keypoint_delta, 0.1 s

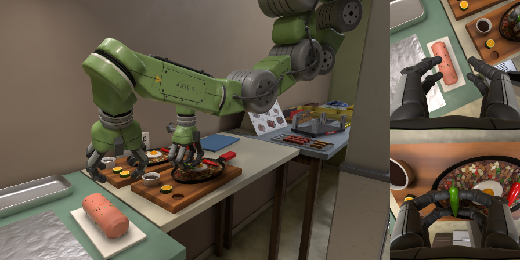R -25 310 747, 0 100 0, 65 0 76, 12, tips 18 -15 130, 18 13 129, -18 12 129, -18 -12 129. L -171 216 509, -18 86 47, 93 0 36, 49, tips 18 33 147, 18 -33 147, -18 -33 147, -18 33 146. Base. Camera 365, 0 23 97, 100 -1 0

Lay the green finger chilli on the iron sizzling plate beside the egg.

R499501499508501511494501493t500503498i500494497m500494497r500506497 L500500500504500501495500498t500500500i500500500m500500500r500500501 B500500500
